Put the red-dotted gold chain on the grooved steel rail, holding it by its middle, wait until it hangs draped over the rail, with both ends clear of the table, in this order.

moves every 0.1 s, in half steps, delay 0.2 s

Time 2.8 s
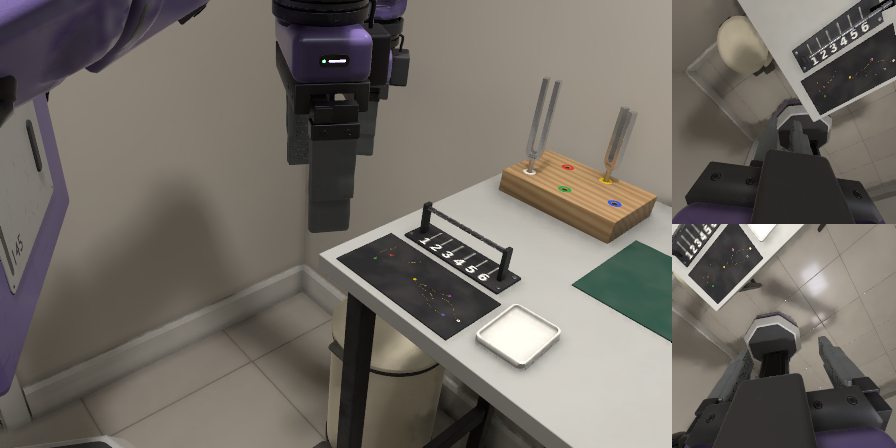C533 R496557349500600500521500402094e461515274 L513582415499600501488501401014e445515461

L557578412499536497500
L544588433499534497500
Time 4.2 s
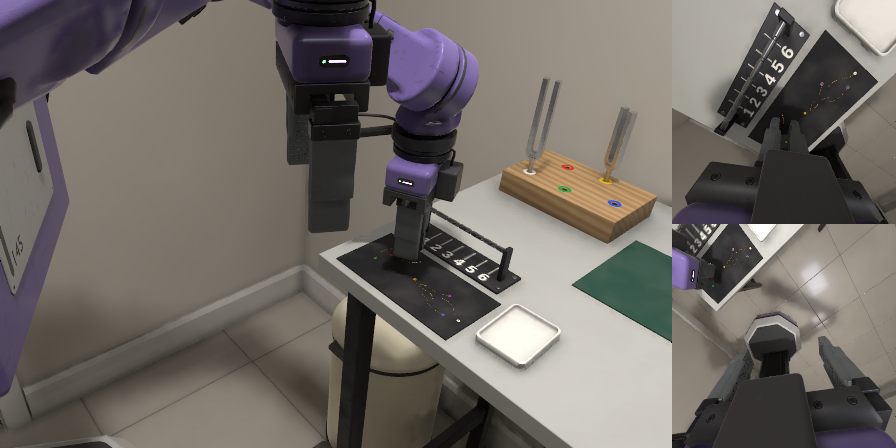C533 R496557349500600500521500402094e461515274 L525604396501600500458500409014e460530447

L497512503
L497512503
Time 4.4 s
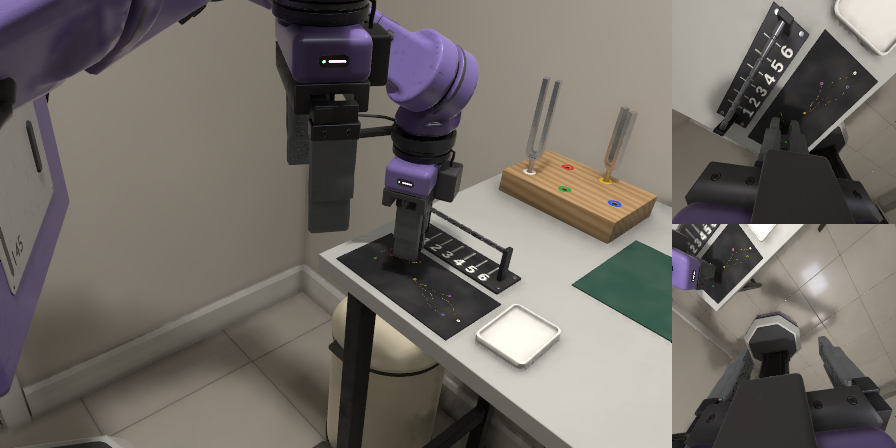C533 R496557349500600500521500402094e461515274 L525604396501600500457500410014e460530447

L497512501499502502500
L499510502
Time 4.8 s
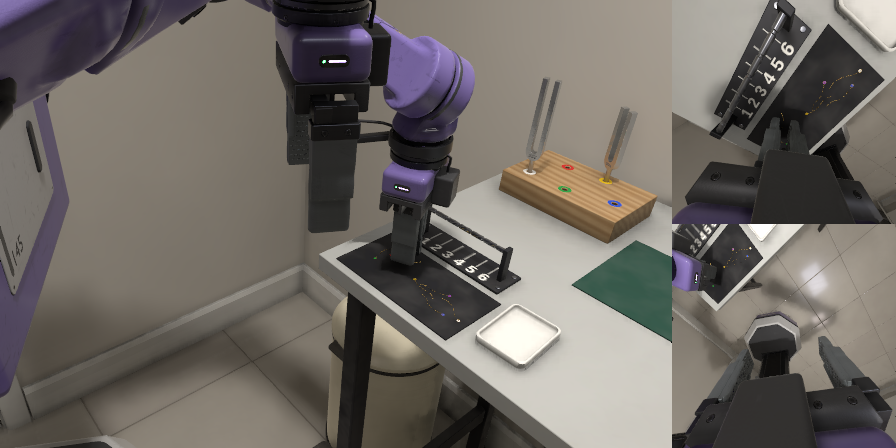C533 R496557349500600500521500402094e461515274 L524606396500600500457500410014e461531448

L500510500
L500508500
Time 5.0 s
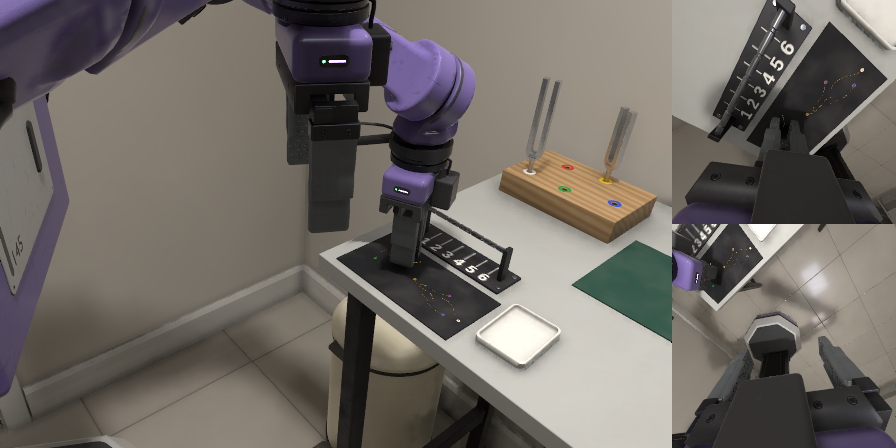C533 R496557349500600500521500402094e461515274 L524607397500600500456499410014e461531448

L500508500
L500500500
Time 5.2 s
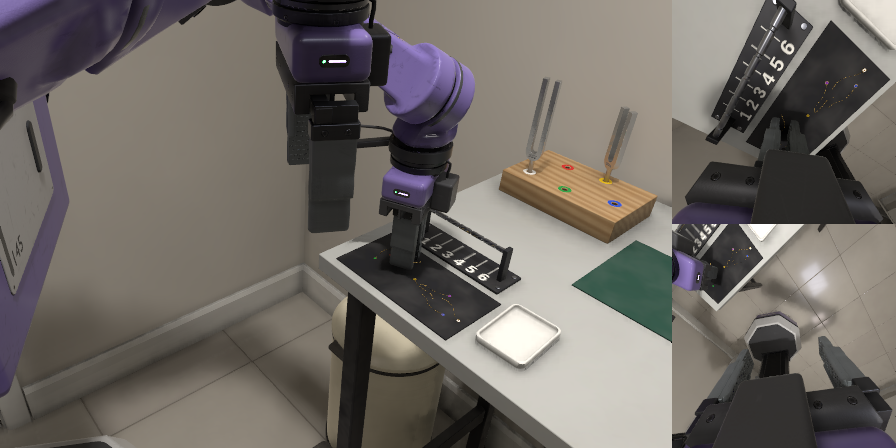C533 R496557349500600500521500402094e461515274 L524608397500600500456499410014e461531448

hold
hold
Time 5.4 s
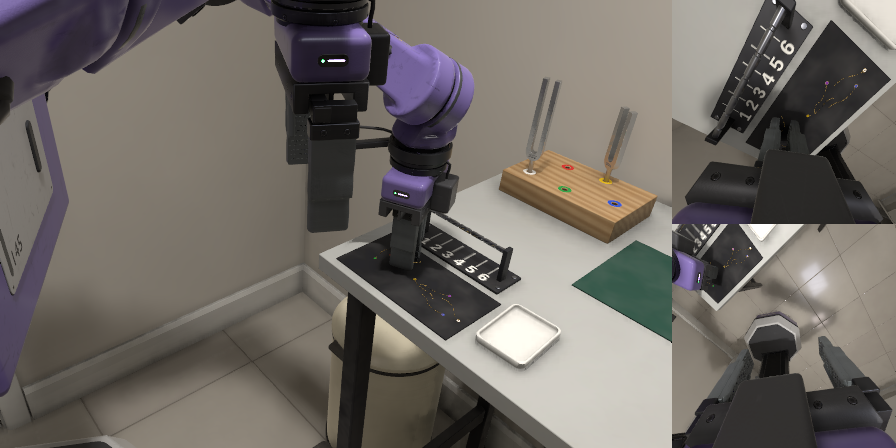C533 R496557349500600500521500402094e461515274 L524608397500600500456500410014e461531447

hold
hold
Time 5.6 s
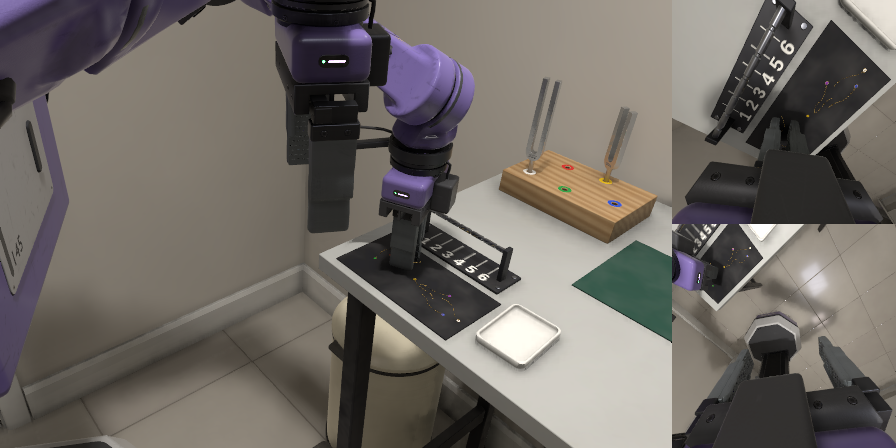C533 R496557349500600500521500402094e461515274 L524608397500600500456500410014e461531447

hold
L500500500500500500497
L500500500500500500496
hold
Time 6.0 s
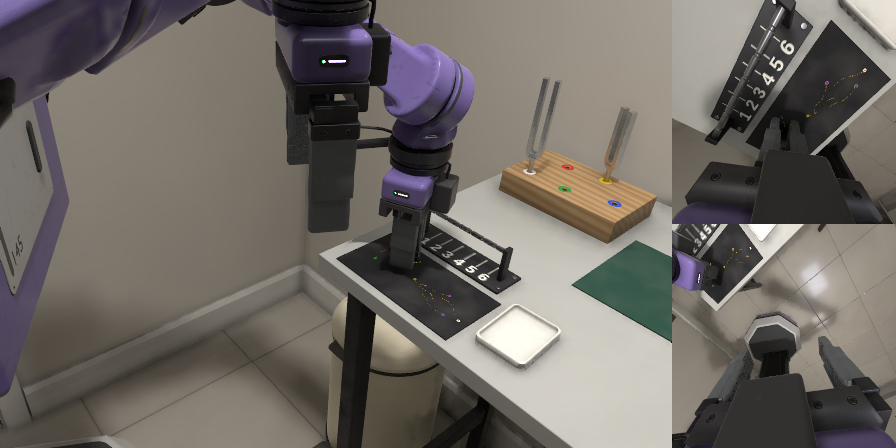C533 R496557349500600500521500402094e461515274 L524608397500600500456500410013e461531448

L500500500500500500497
hold
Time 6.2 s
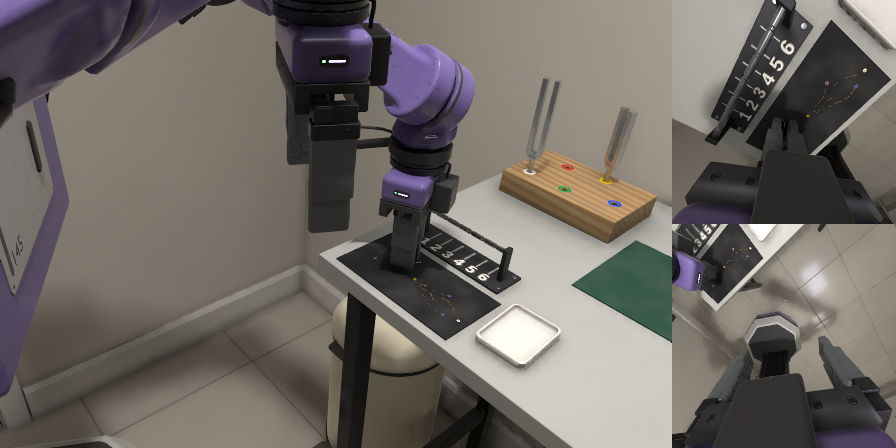C533 R496557349500600500521500402094e461515274 L524608397500600500456500410010e461531448

L500500500500500500497
hold
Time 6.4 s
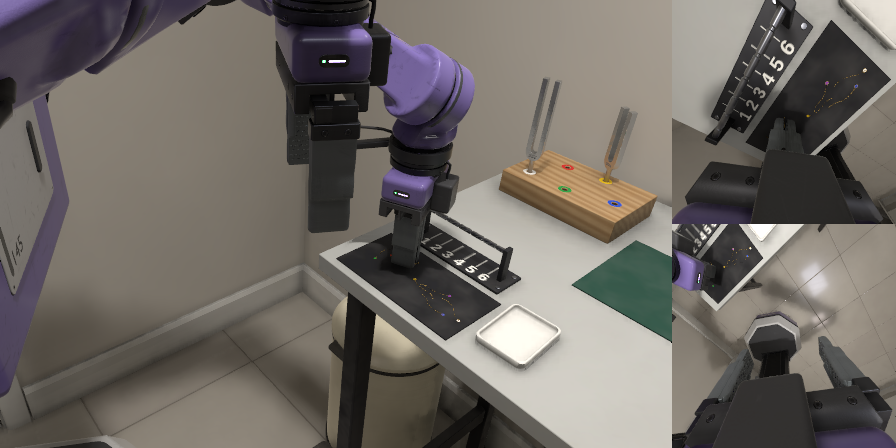C533 R496557349500600500521500402094e461515274 L524608397500600500456500410000e461531448

hold
hold
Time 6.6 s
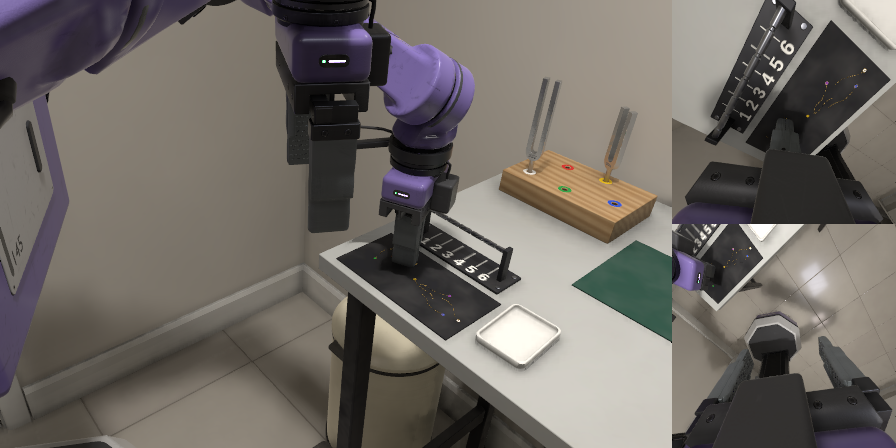C533 R496557349500600500521500402094e461515274 L524608397500600500456500410000e461531447

hold
hold
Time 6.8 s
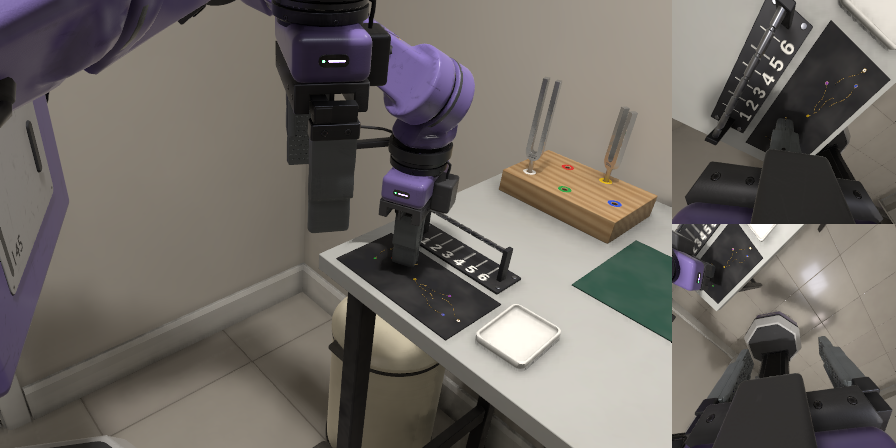C533 R496557349500600500521500402094e461515274 L524608397500600500456500410000e461531447

hold
hold
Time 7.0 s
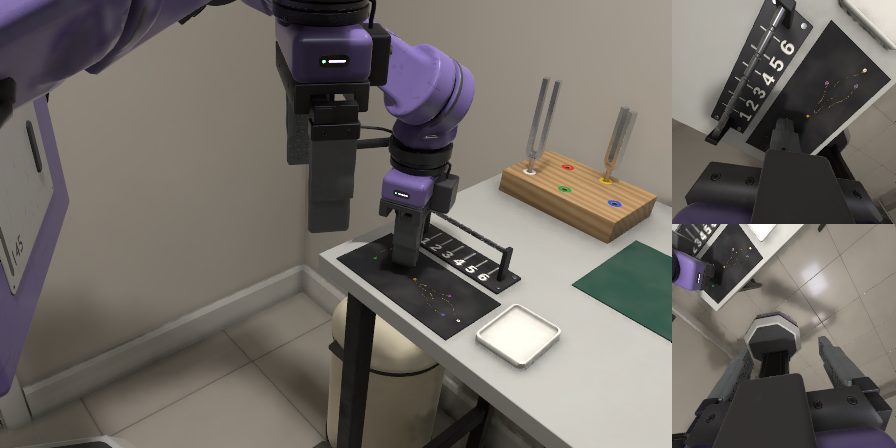C533 R496557349500600500521500402094e461515274 L524608397500600500456500410000e461531448

hold
hold
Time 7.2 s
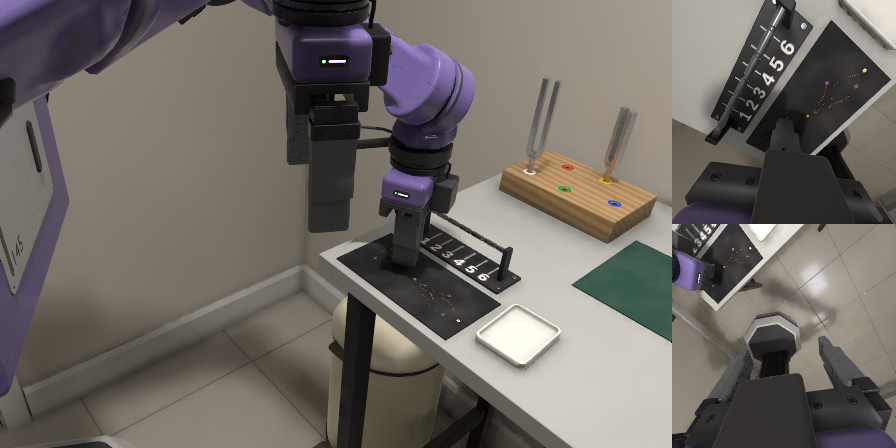C533 R496557349500600500521500402094e461515274 L524608397500600500456500410000e461531448

hold
hold
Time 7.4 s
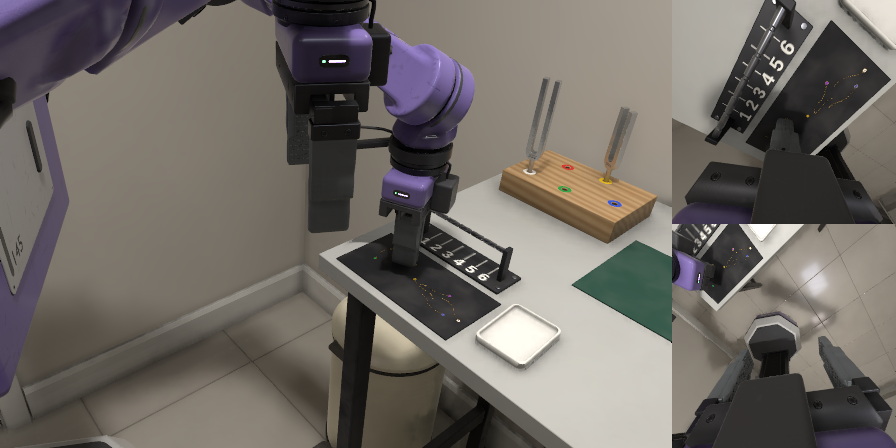C533 R496557349500600500521500402094e461515274 L524608397500600500456500410000e461531448

hold
hold
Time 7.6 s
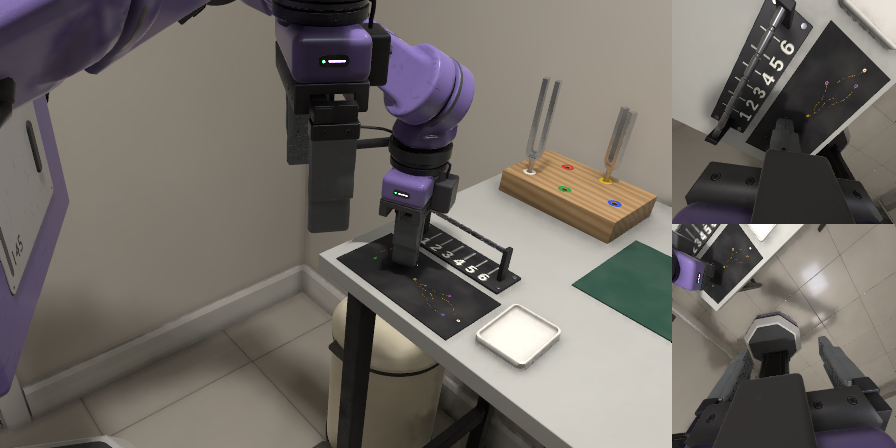C533 R496557349500600500521500402094e461515274 L524608397500600500456500410000e461531448

hold
hold
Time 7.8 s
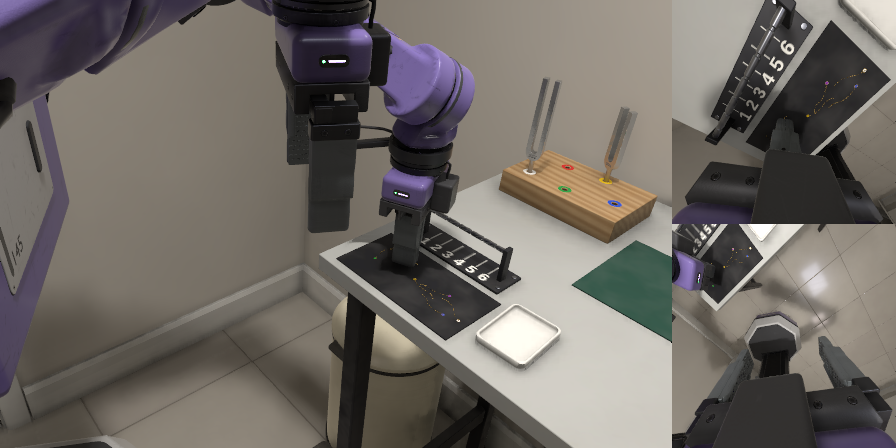C533 R496557349500600500521500402094e461515274 L524608397500600500456500410000e461531447

hold
hold
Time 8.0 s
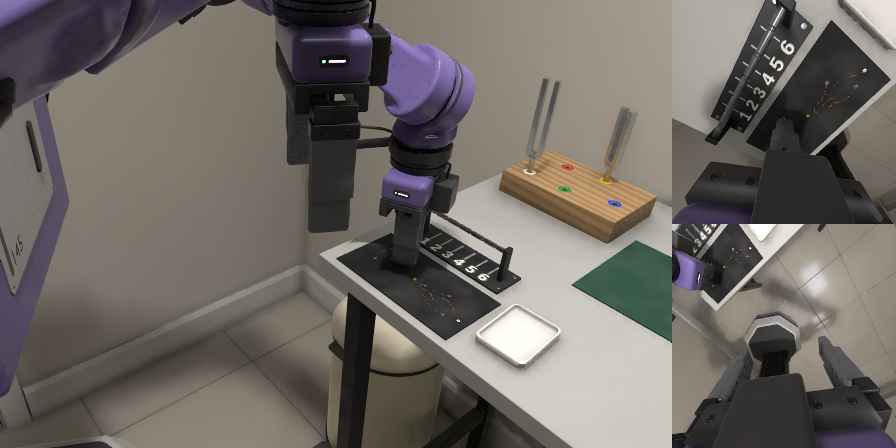C533 R496557349500600500521500402094e461515274 L524608397500600500456500410000e461531447

hold
hold
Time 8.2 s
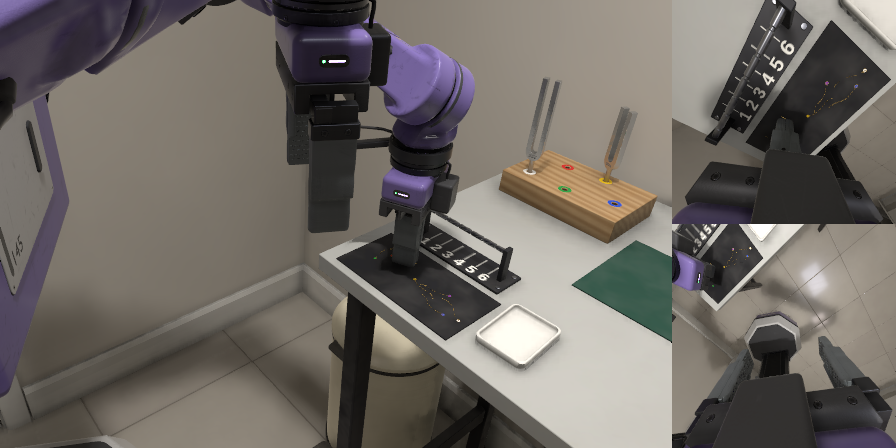C533 R496557349500600500521500402094e461515274 L524608397500600500456500410000e461531447

hold
hold
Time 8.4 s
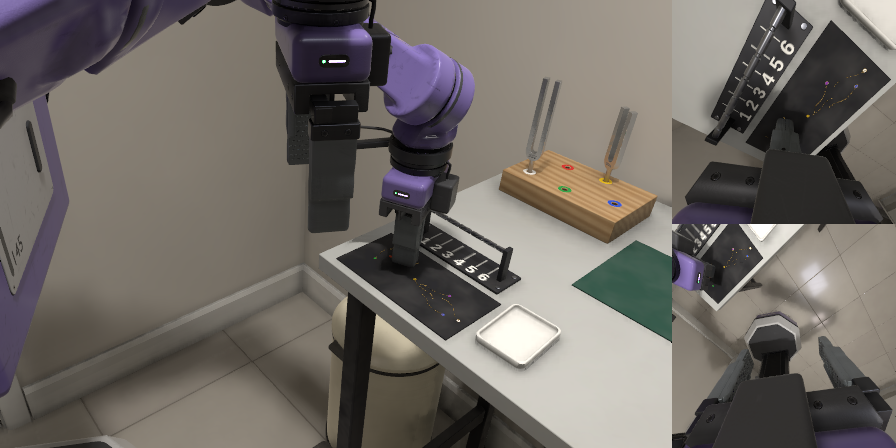C533 R496557349500600500521500402094e461515274 L524608397500600500456500410000e461531447

hold
hold
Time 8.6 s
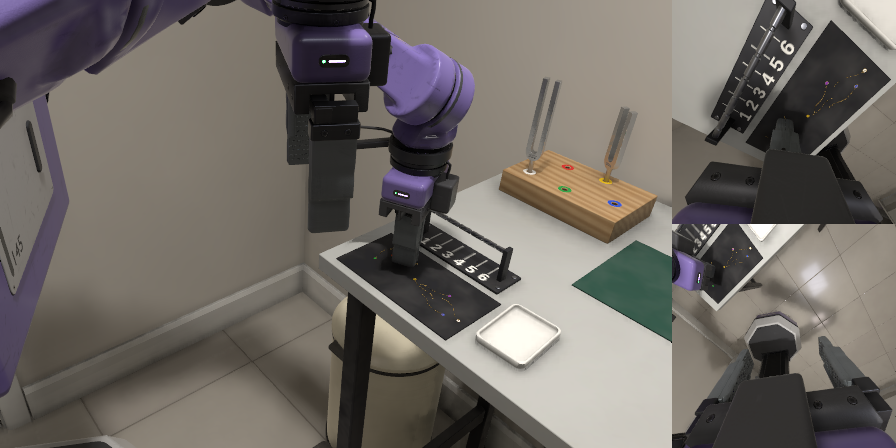C533 R496557349500600500521500402094e461515274 L524608397500600500456500410000e461531448

hold
hold
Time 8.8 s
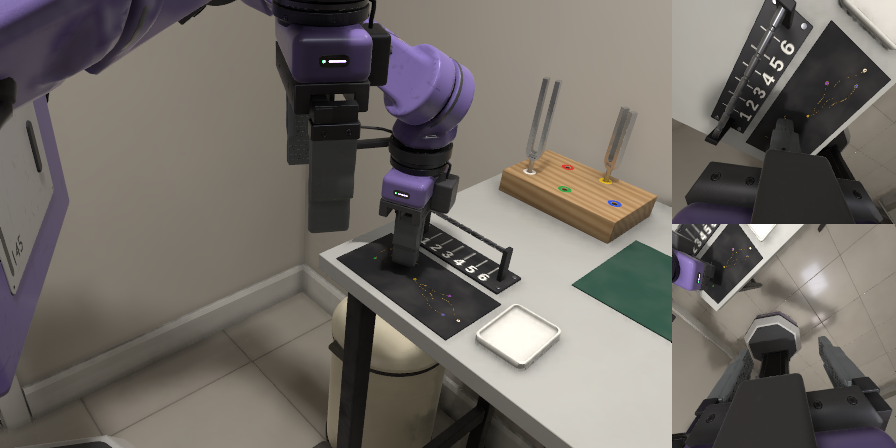C533 R496557349500600500521500402094e461515274 L524608397500600500456500410000e461531448

hold
hold
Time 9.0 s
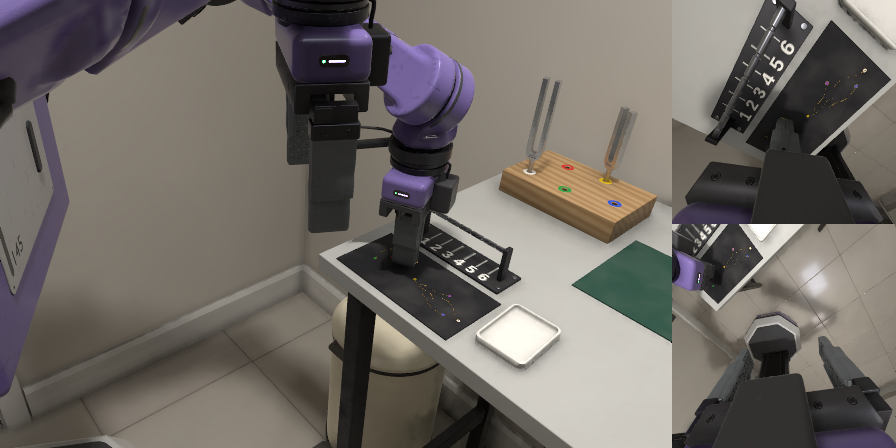C533 R496557349500600500521500402094e461515274 L524608397500600500456500410000e461531448

hold
hold
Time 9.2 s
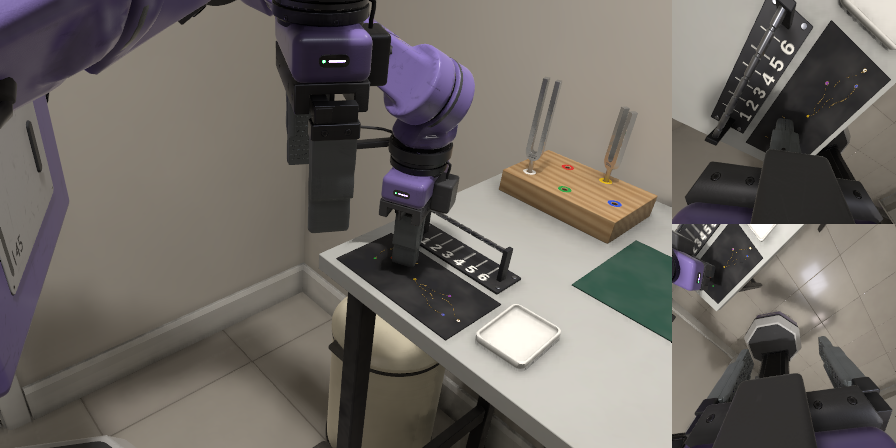C533 R496557349500600500521500402094e461515274 L524608397500600500456500410000e461531447

hold
hold
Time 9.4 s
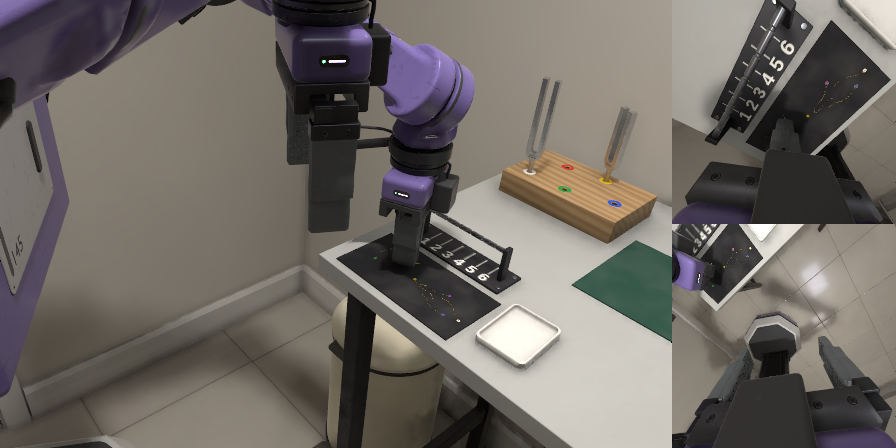C533 R496557349500600500521500402094e461515274 L524608397500600500456500410000e461531448

hold
hold
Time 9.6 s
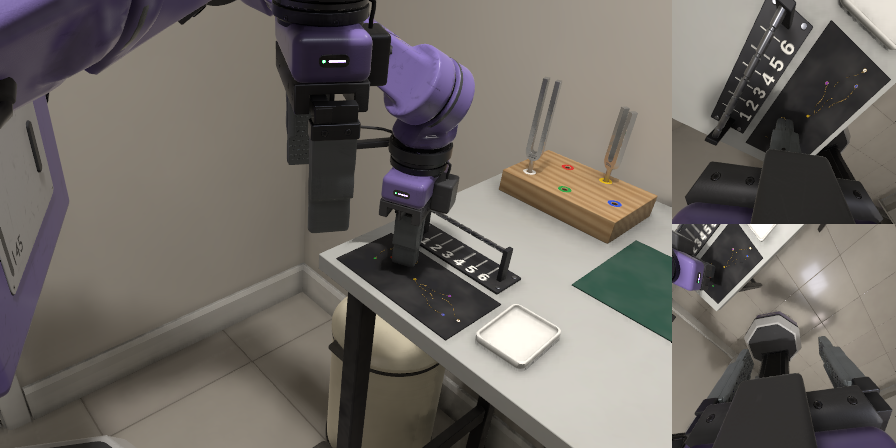C533 R496557349500600500521500402094e461515274 L524608397500600500456500410000e461531448

hold
hold
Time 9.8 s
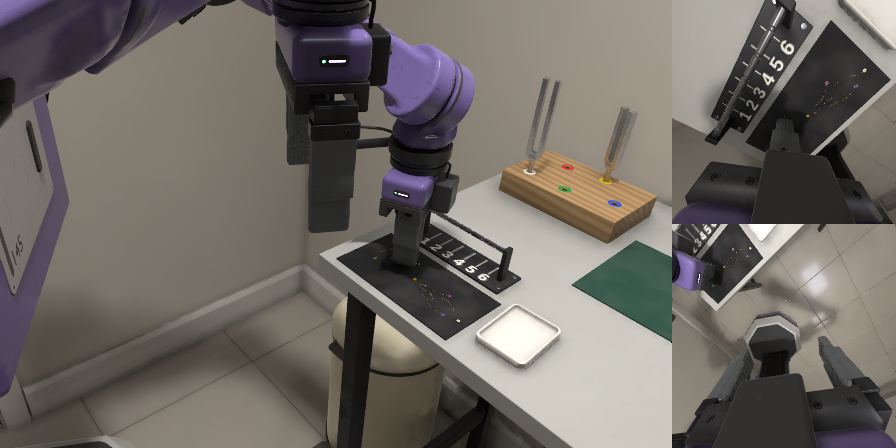C533 R496557349500600500521500402094e461515274 L524608397500600500456500410000e461531448

hold
hold
hold
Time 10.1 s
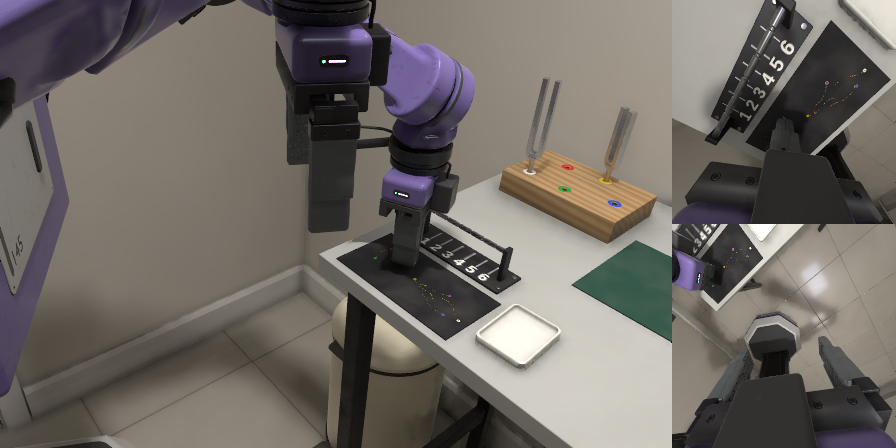C533 R496557349500600500521500402094e461515274 L524608397500600500456500410000e461531448

hold
hold
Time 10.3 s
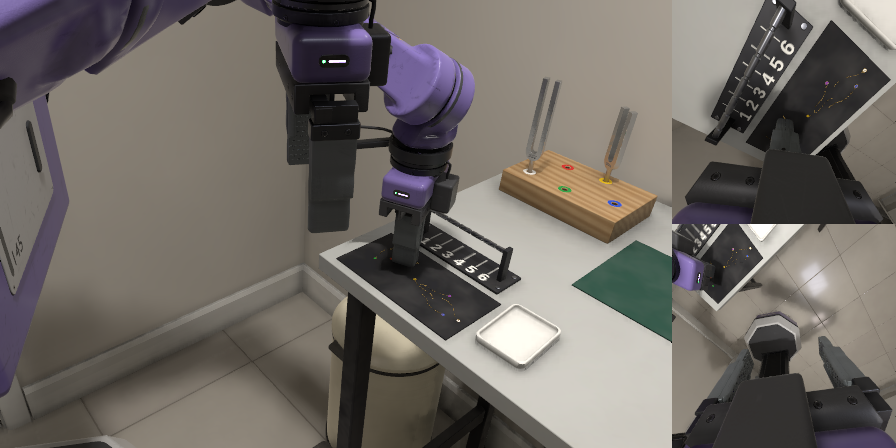C533 R496557349500600500521500402094e461515274 L524608397500600500456500410000e461531448

hold
hold
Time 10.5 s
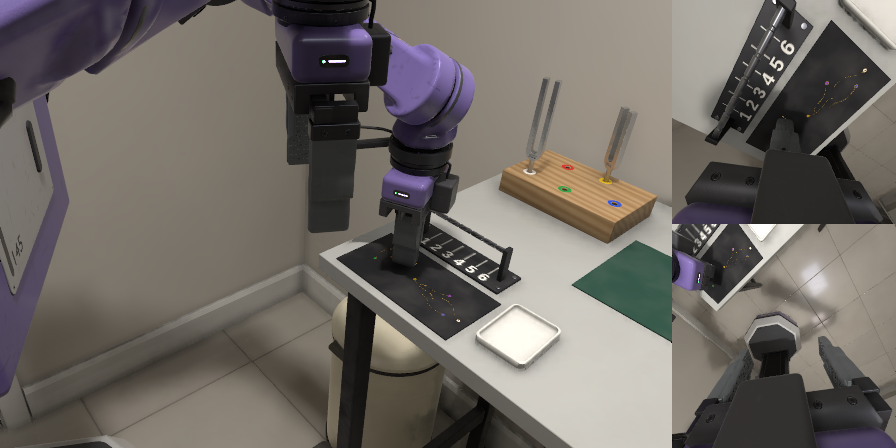C533 R496557349500600500521500402094e461515274 L524608397500600500456500410000e461531448

hold
hold
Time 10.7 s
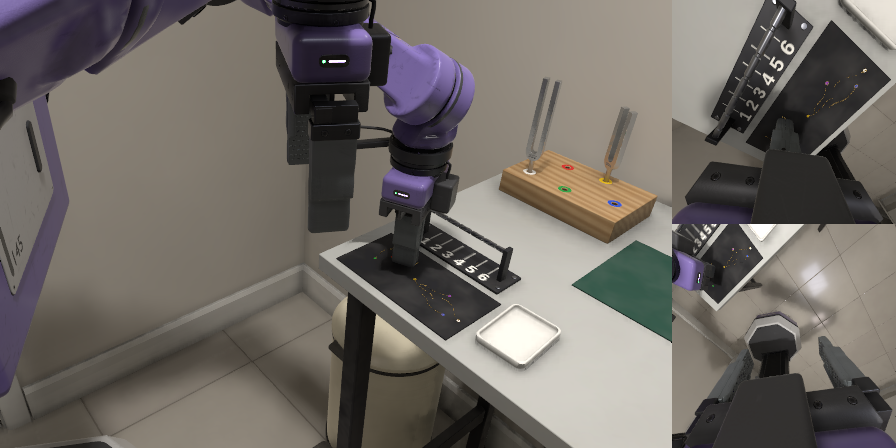C533 R496557349500600500521500402094e461515274 L524608397500600500456500410000e461531448

hold
hold
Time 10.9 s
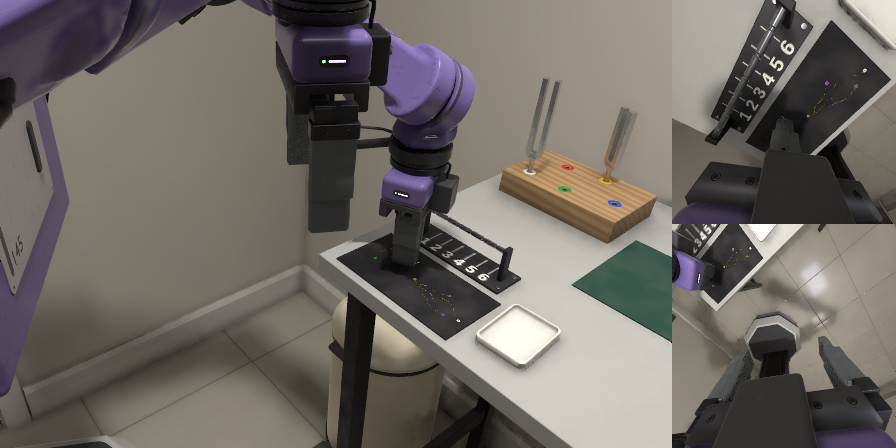C533 R496557349500600500521500402094e461515274 L524608397500600500456500410000e461531448

hold
hold
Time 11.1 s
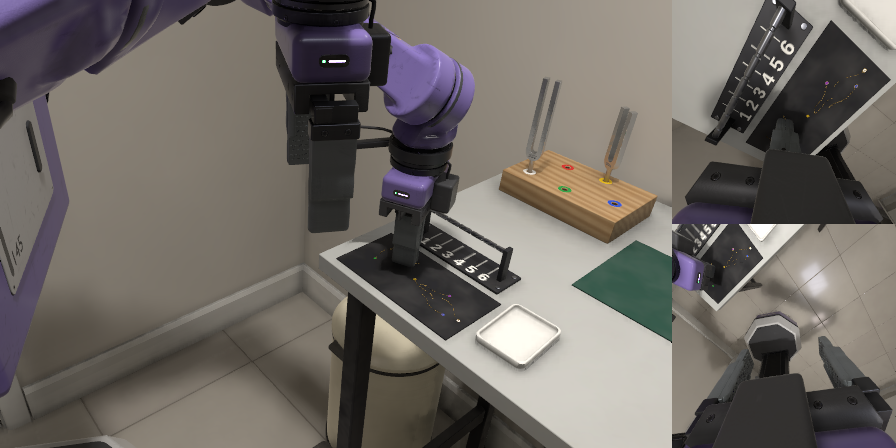C533 R496557349500600500521500402094e461515274 L524608397500600500456500410000e461531448

hold
hold
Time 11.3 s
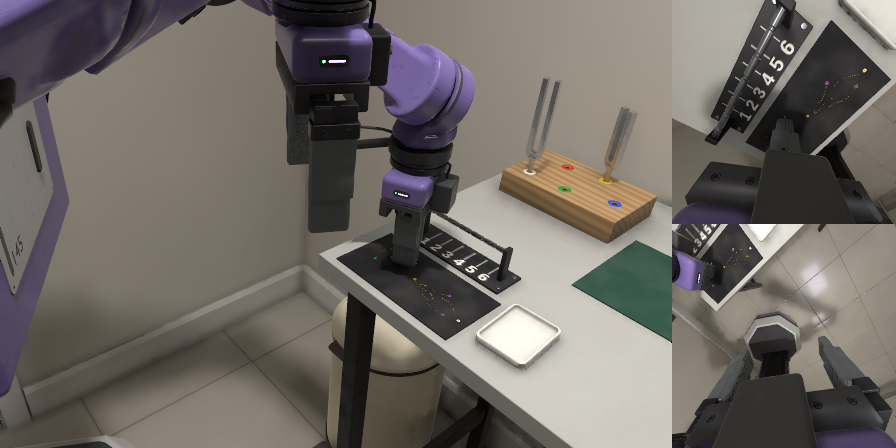C533 R496557349500600500521500402094e461515274 L524608397500600500456500410000e461531448

L500494500500492500500
L500484500500484500500
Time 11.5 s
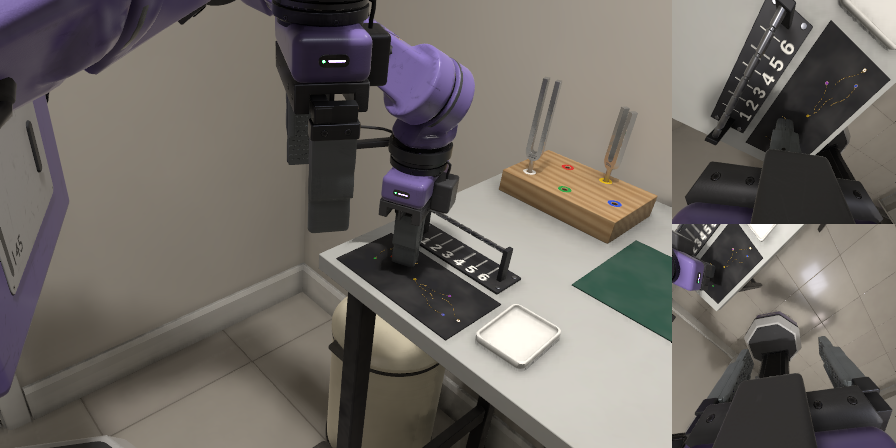C533 R496557349500600500521500402094e461515274 L524608397500600500456500410000e461531448

L502472501500472500500
L503464503500462500500
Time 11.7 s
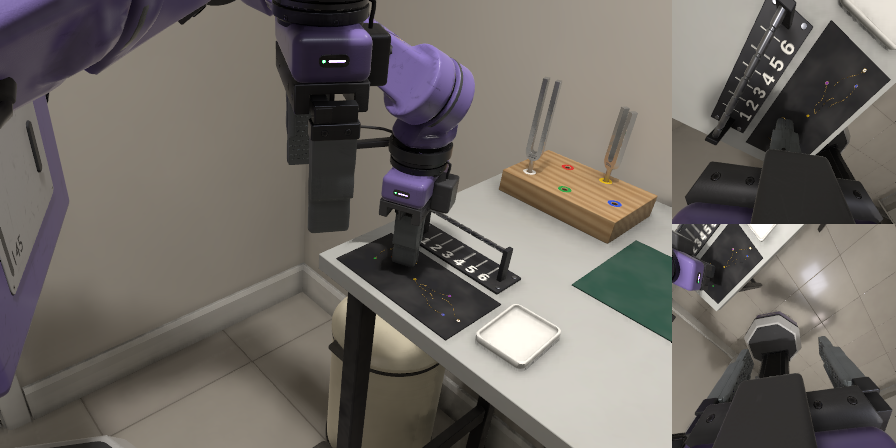C533 R496557349500600500521500402094e461515274 L524607397500600500458500409000e461530447

L507460504502456501500
L508458507500454500500
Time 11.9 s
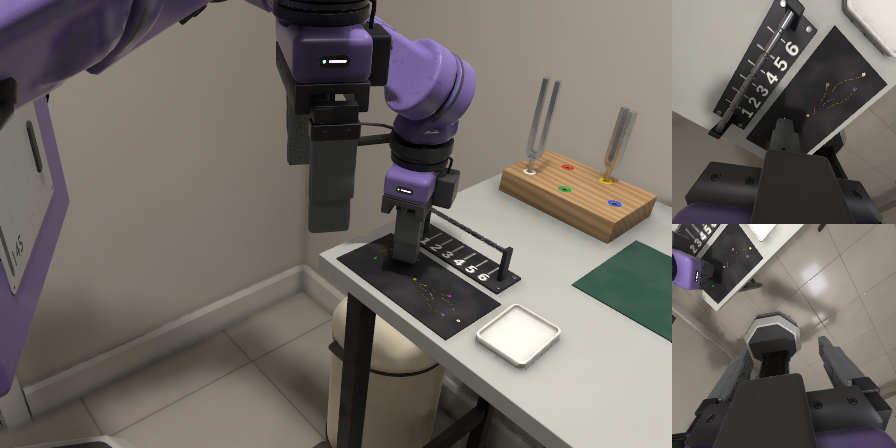C533 R496557349500600500521500402094e461515274 L524604397500600500468500405000e460529446

L510458508500454500500
L513460511500454500500e492484491
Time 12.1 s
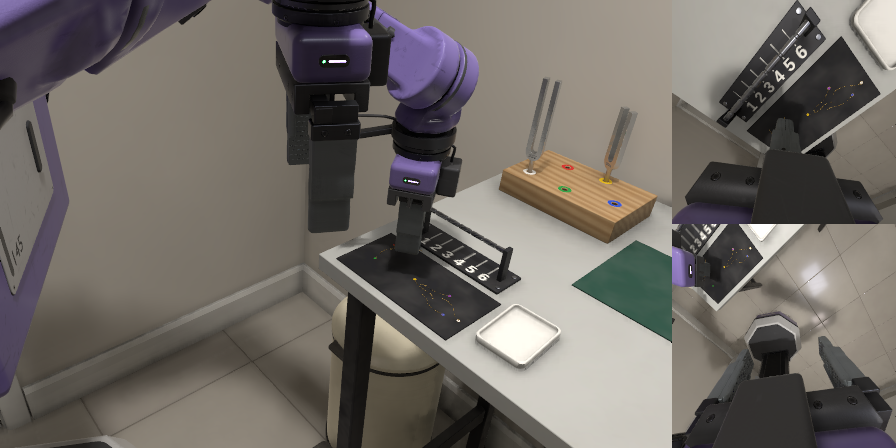C533 R496557349500600500521500402094e461515274 L525601397500600500481500402000e459526445

L517462512500456500500e496490488
L522466516500454500500e498494487
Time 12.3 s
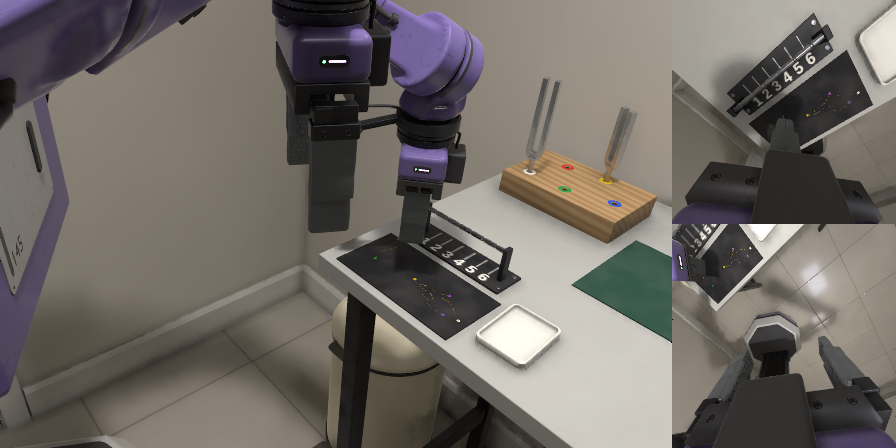C533 R496557349500600500521500402094e461515274 L526598398500600500491500400000e458525444

L525470519500454500500e499496485
L527474520500454500500e503500484
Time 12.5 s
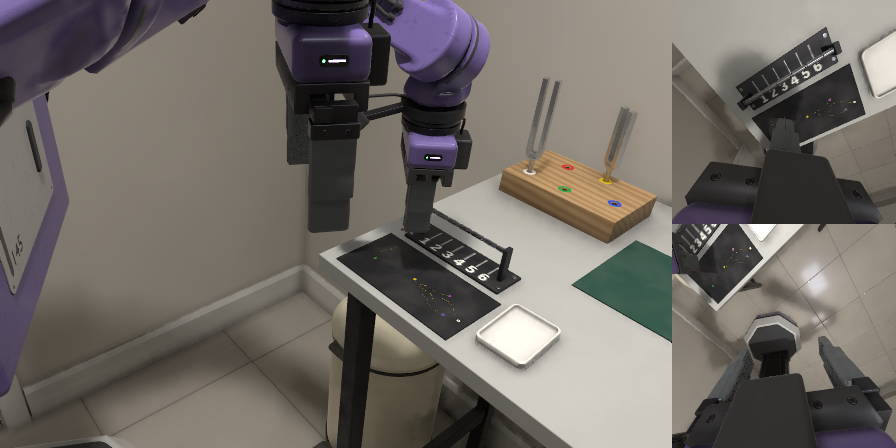C533 R496557349500600500521500402094e461515274 L527595399500600500504500400000e458524443

L531480521500456500500
L532490524501456498500
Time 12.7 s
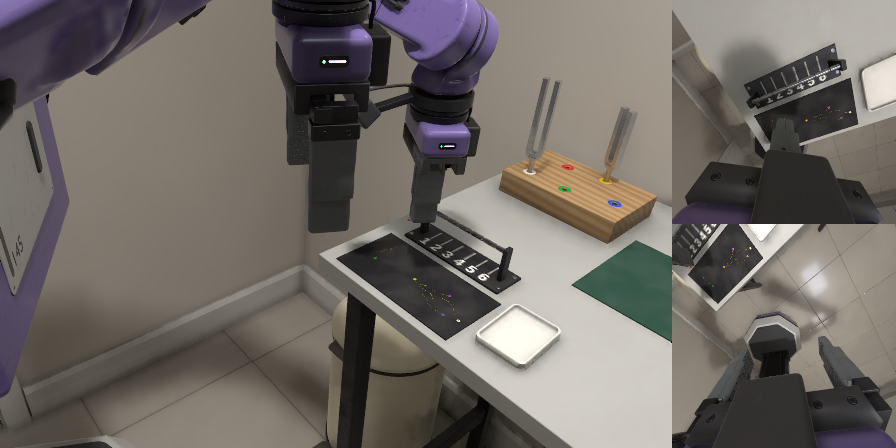C533 R496557349500600500521500402094e461515274 L529593400500600500517500402000e458524442

L534500524501454498500
L530510523501454498500
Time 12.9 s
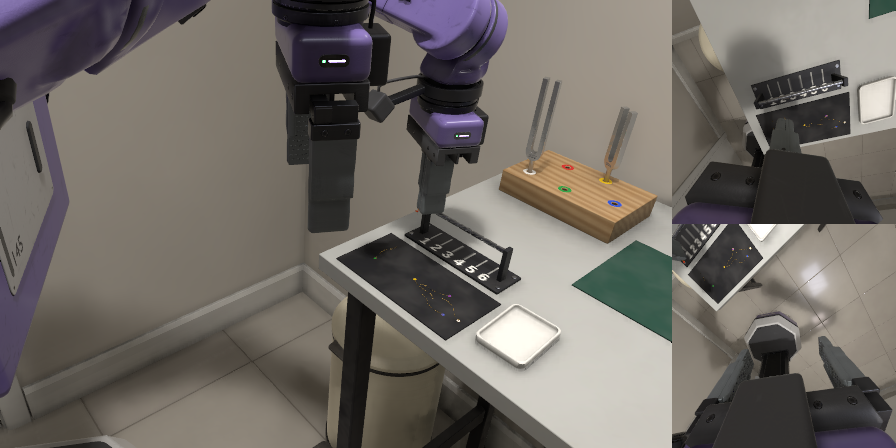C533 R496557349500600500521500402094e461515274 L532591402500600500530500404000e459525440

L525518519500458500500
L518524515500462500500
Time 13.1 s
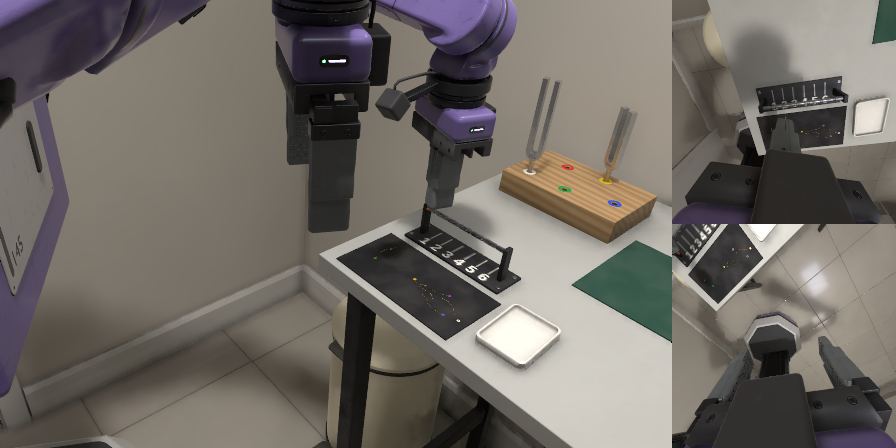C533 R496557349500600500521500402094e461515274 L535591404500600500545500411000e459526439

L512524508500470500500
L505520504500476500500
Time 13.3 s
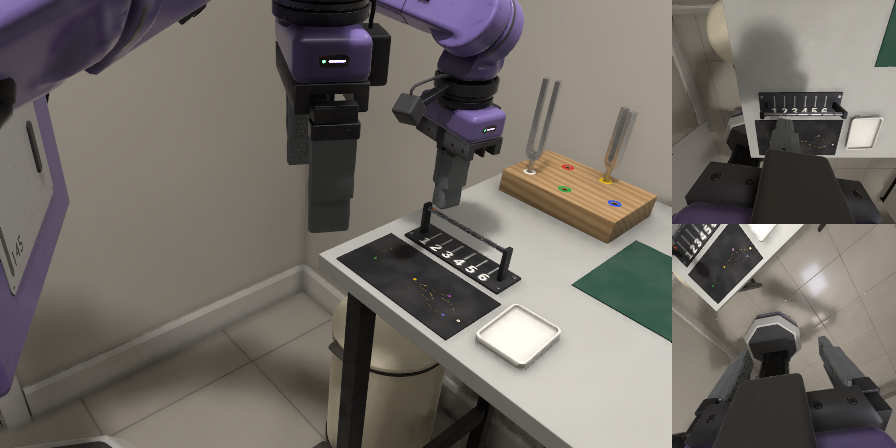C533 R496557349500600500521500402094e461515274 L537593406500600500553500415000e460527438

L501514503
L499510502
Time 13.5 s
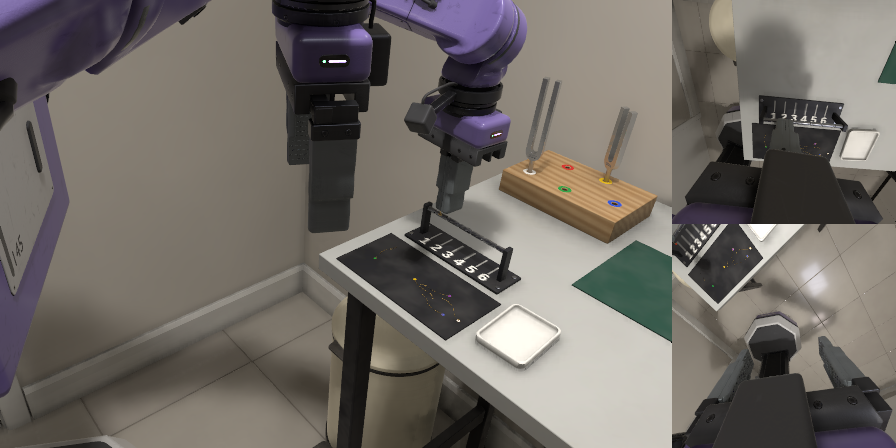C533 R496557349500600500521500402094e461515274 L538595406500600500560500420000e461528437

L500506500
hold
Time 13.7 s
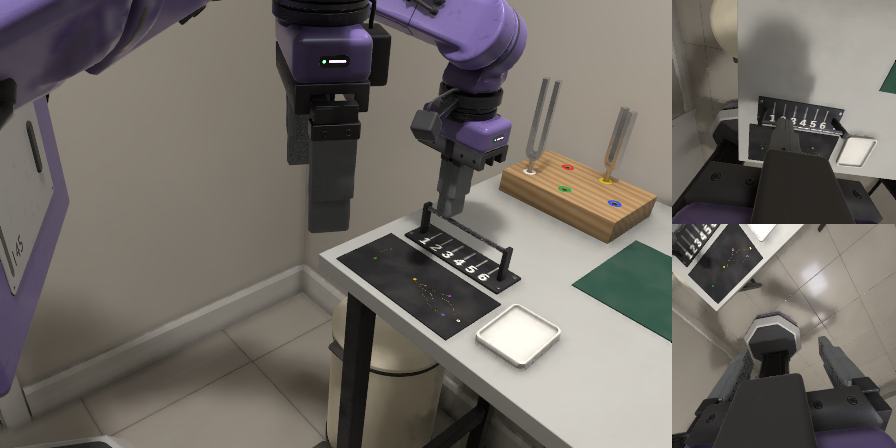C533 R496557349500600500521500402094e461515274 L538596406500600500564500423000e461528437

hold
hold
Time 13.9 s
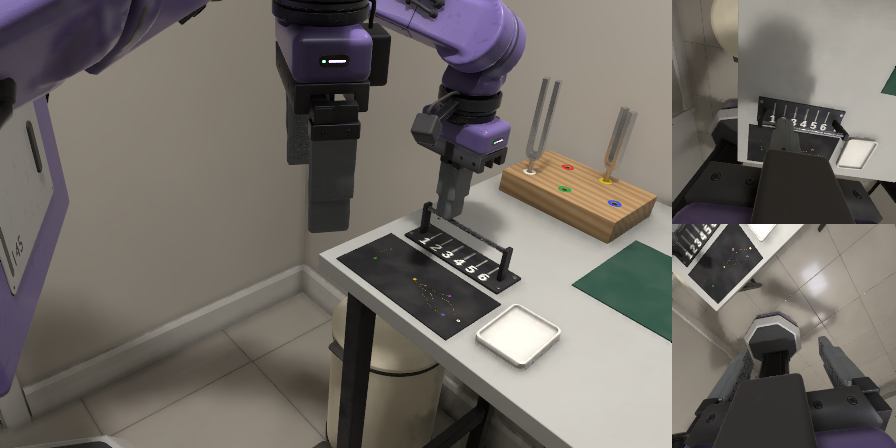C533 R496557349500600500521500402094e461515274 L538596406500600500564500423000e461528437

L500500500
hold
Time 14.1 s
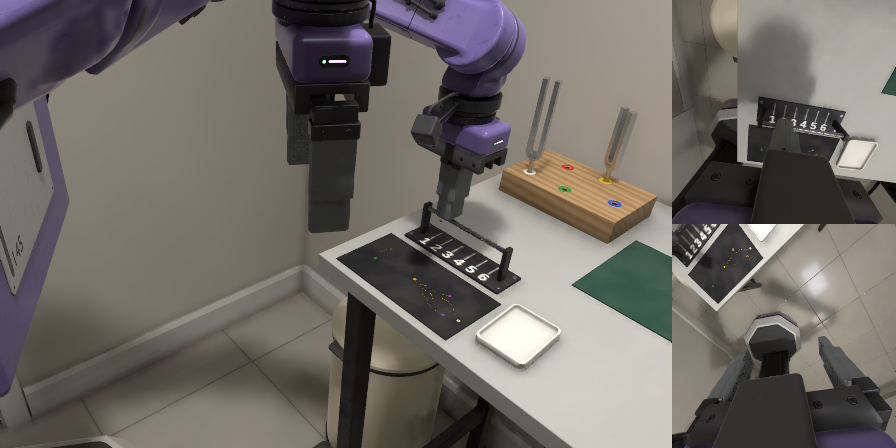C533 R496557349500600500521500402094e461515274 L538596406500600500563500423000e461528437

hold
hold
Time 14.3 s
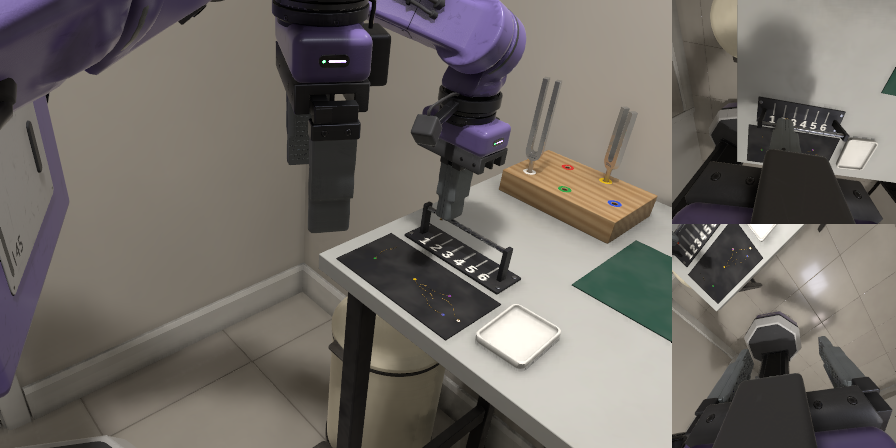C533 R496557349500600500521500402094e461515274 L538596406500600500563500423000e461528437

L500500500500500500513
hold
